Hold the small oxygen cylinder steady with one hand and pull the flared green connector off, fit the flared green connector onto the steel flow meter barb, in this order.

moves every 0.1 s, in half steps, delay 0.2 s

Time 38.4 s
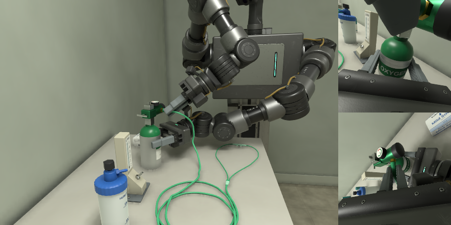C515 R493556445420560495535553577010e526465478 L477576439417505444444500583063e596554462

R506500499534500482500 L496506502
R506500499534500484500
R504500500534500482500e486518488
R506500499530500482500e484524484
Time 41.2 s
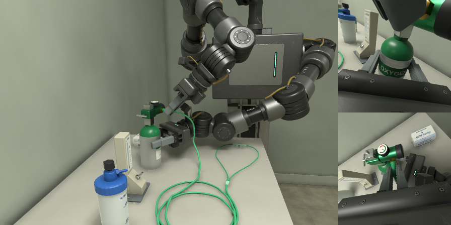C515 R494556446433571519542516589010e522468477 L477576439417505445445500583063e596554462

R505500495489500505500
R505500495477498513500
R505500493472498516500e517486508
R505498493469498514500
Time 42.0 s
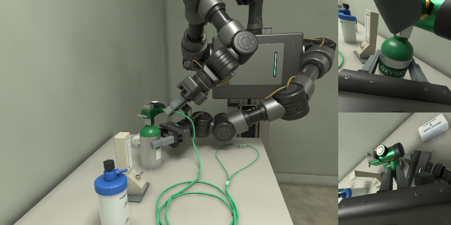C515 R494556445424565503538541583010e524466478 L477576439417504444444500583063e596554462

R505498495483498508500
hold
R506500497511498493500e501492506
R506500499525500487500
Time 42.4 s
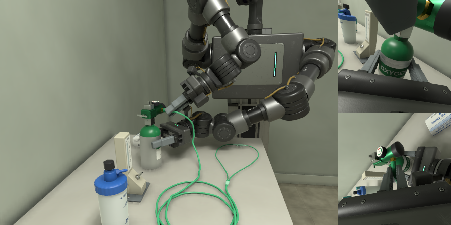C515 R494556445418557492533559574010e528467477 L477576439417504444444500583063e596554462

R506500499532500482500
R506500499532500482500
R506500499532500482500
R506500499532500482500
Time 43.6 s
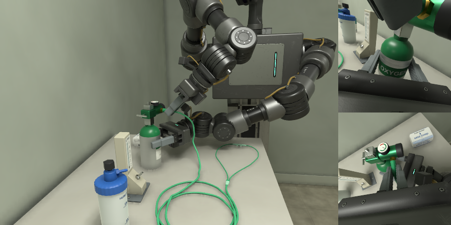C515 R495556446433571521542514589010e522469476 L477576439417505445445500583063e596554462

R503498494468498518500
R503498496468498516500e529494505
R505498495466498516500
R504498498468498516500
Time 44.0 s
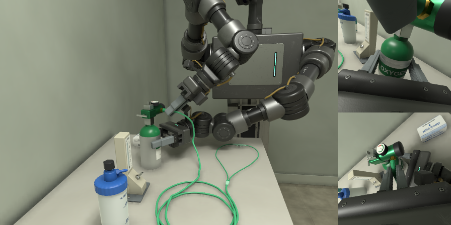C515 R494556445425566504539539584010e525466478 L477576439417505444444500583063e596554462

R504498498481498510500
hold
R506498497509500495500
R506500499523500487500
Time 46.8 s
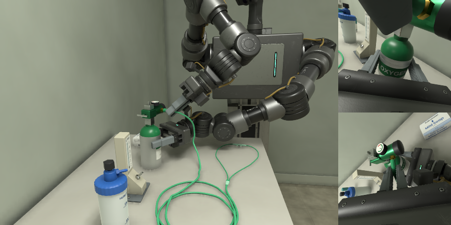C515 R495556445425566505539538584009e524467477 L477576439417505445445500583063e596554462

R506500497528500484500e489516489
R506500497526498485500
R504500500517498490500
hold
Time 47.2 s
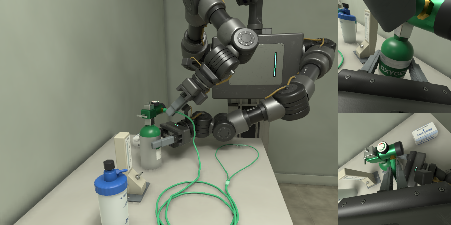C515 R495556445433571520543516589009e523469475 L477576439417505445445500583063e596554462

hold
hold
R498498500
R494498503502500500515e488502499
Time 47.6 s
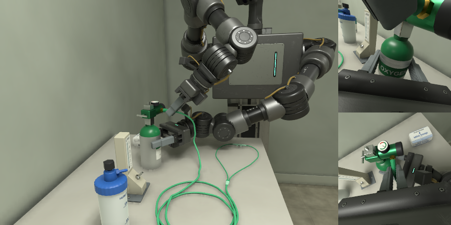C515 R495556445435572523543510590009e523470475 L477576439417505445445500583063e596554462

R494498503502500500511e488504499
Re496500500
R498500500
hold
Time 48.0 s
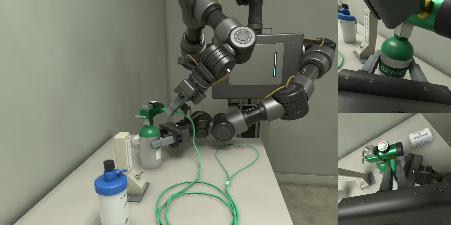C515 R495556446435572524543509590020e521470475 L476576439417505444444501583063e595554463

hold
hold
R493498507
R487498510
R489498507
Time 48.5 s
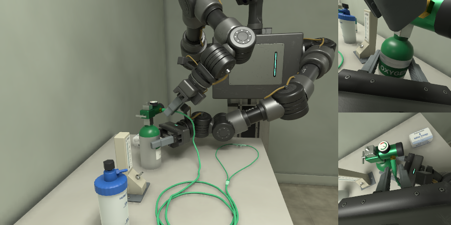C515 R494556446435572524543509590020e520470475 L476576439417505444444501583063e595554463

hold
hold
R500500500500500500480
R498500500
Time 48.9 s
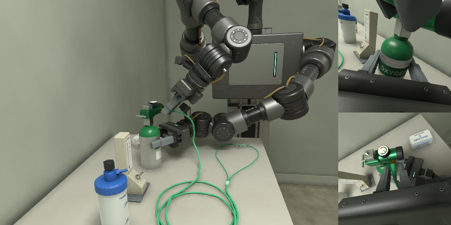C515 R493556447435572524543509590020e519469476 L476576439417505444444501583063e595554463

hold
hold
R500500500
R504500498
R507500495
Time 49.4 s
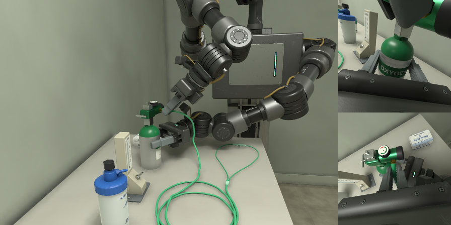C515 R493555447435572524543509590011e519469476 L476576439417505444444501583063e595554463

R511500495
R511500495496498500500
R511500493487498506500e511488509
R507498493475498511500e516480514
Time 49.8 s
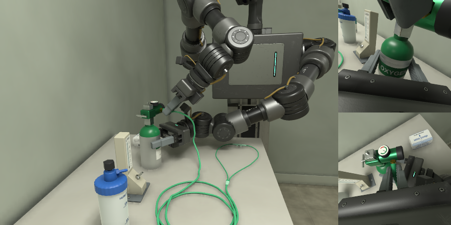C515 R493556446434571524543510590011e520470475 L477576439417504445445500583063e596554463

R507498493469498514500e516480514
R505498493468498516500e520482512
R505498493468498516500
R505498493468498516500e525492505
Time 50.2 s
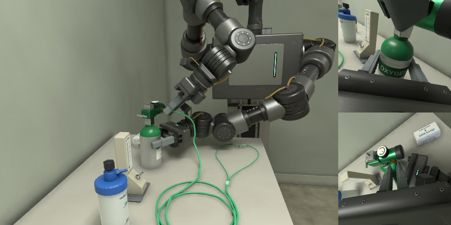C515 R493556446427568510541532586011e523466478 L477576439417504445444500583063e596554462

R507498493468498516500
R507498493469498514500
R507498495479498509500
R505498495494498503500
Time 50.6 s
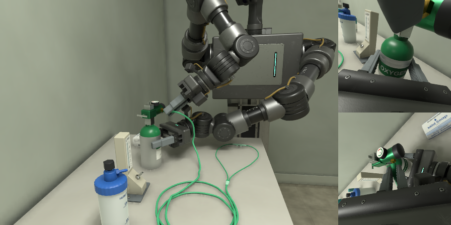C515 R493555445420559495535555576010e527466478 L477576439417504445444500583063e596554462

R506498497511498495500
R506500497523500487500
R508500499528500484500
R508500499530498482500
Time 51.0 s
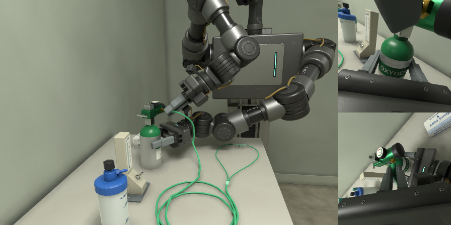C515 R494555445421562498537550579010e526466478 L477576439417505445445500583063e596554462

R508500499532498482500
R506498499532498484500
R506498499530500484500e489516489
R506498499528500484500
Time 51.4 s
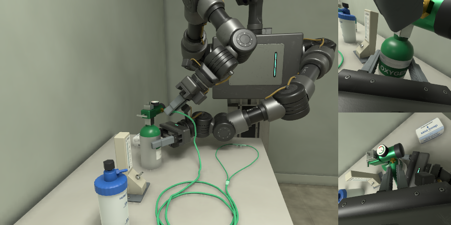C515 R494556446429569513541526587010e523466478 L477576439417505445445500583063e596554462

R506498499519500490500
R506498499506498497500
R504498498489498505500
R503498496477500511500e505486509
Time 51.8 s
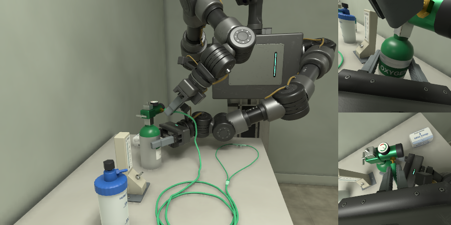C515 R494556446434572523543510590010e522469476 L477576439417505445445500583063e596554462

R503498496471500514500
R503498496472498516500e519484510
R503498496470498516500
R503498496469500514500
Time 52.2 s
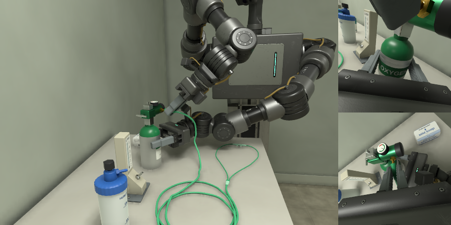C515 R494556445428569511541528587010e522467477 L477576439417505445445501583063e596554462

R502498498471500514500e520498502
R500498500473500513500
R500500500483500508500
hold
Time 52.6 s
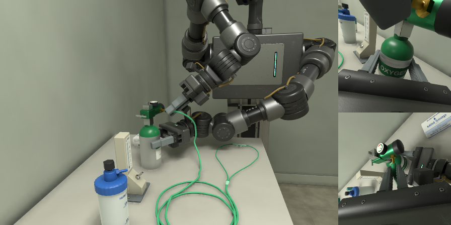C515 R495555445421562497536550579010e526465478 L476576439417505444444501583063e595554463

hold
hold
R508500497511500495500
R515500494523500487500
R519502490520498483500
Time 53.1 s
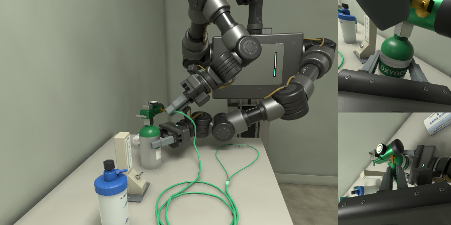C515 R495555445420560494535554576010e528466478 L476576439417505444444501583063e595554463

R517504488510494481500
R508512483505490473500
R497520476504488467500
R489528463504488465500
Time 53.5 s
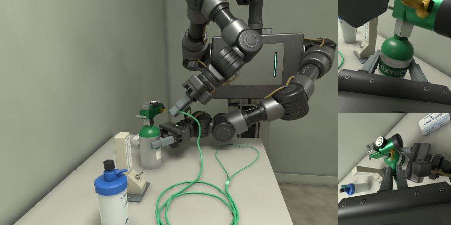C515 R498556443427568500539541583010e525465478 L476576439417505444444501583063e595554463

R486532451504486463500e409520501
R482532440504486463500e405536498
R480532432502486464500e410550493
R478532420500484464500e422564485
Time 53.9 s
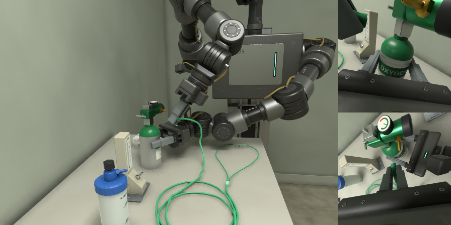C515 R497562434449586497539526588010e505468479 L476576439417505444444501583063e595554463

R475532410500484466500e439574479
R472534407498484468500e463578474
R470536407498486468500e486584467
R468536423499488472500e498580470
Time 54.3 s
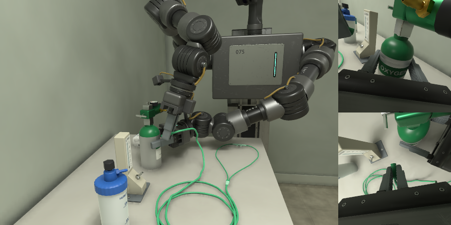C515 R492568419471595494536516592010e494479476 L476576439417505444444501583063e595554463

R469536445497490478500e505570473
R472530467496492486500e502556482
R478524485497496492500e499536490
R485516494500498496500e496516499
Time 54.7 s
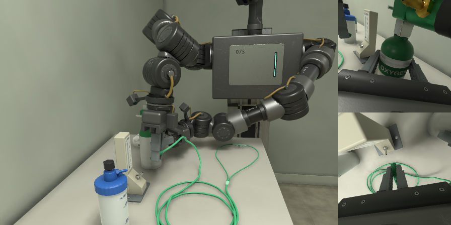C515 R485576402493599492530510595010e493498469 L476576439417505444444501583063e595554463

R490510499
R494504501
hold
R500500500
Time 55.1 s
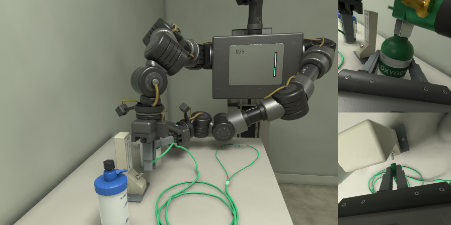C515 R482579400496600491528509595010e493500469 L476576439417505444444501583063e595554463

hold
hold
R502504500498500498500
R502508500498500496500
R498508500497500494500
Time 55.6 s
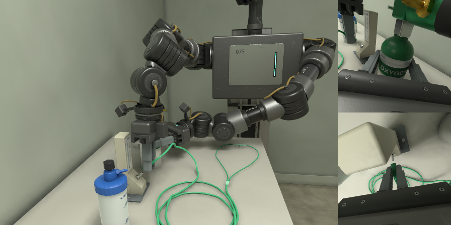C515 R482579400496600491528510595010e493500469 L476576439417505444444501583063e595554463

R496506502e484514504
R494506503500500496500e490514501
R492510503
R490510501500500502500
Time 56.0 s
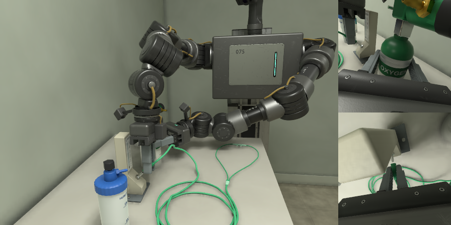C515 R482581401499599490529510595010e489502470 L476576439417505444444501583063e595554463

R490510501500500504500
R490510501501500506500
R490512501503502510500
R490512501503502512500
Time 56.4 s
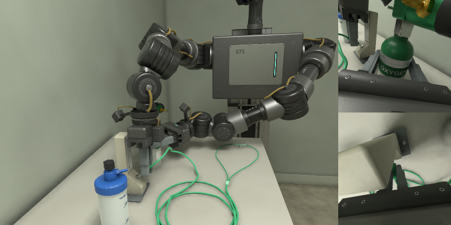C515 R480583401498599490528510595010e489503470 L476576439417505444444501583063e595554463

R488514501504502514500
R486516502502506514500
R484518502496512515500
R484518502487518512500
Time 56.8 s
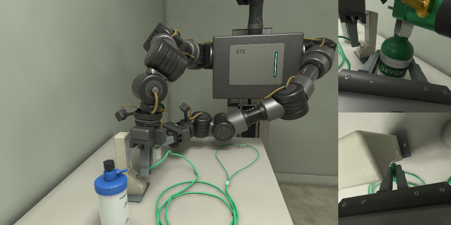C515 R479583401488599492529511595010e493504468 L477576439417505444444501583063e595554463

R486514500481524508500
R488512499476528505500
R488510499476528505500
R490510501484518502500
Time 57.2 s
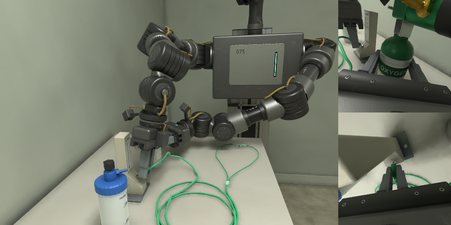C515 R478584401479596481542526587011e484502472 L477576439417505444444501583063e595554463

R490510503496504500500
R490512503512492499500
R491512505524480497500
R491512505528476497500
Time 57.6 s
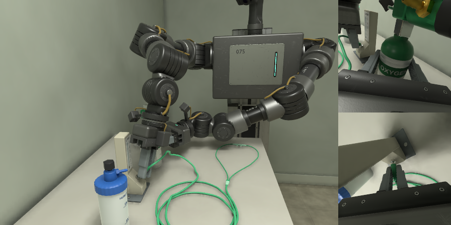C515 R478585400479595478546530584011e482502473 L477576439417505444444501583063e595554463

R491512507528474497500
R489514507526474497500
R491512505524476497500e582542466
R490510503516484500500e562534476
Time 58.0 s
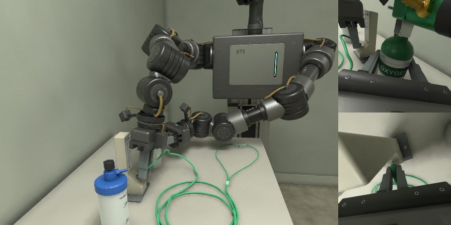C515 R478585401484598491532513594011e491504469 L477576439417505444444501583063e595554463

R490510503506496501500e519512494
R488512503492510503500e463488513
R488512501480522504500e419474530
R488510499474526505500
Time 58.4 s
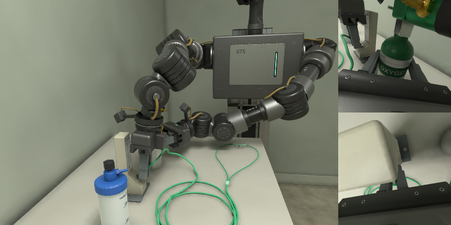C515 R478585401485599497526507596011e499508465 L477576439417505444444501583063e595554463

R490508499474528505500
R490508499474528505500
R490508501476526505500
R490506501484518502500
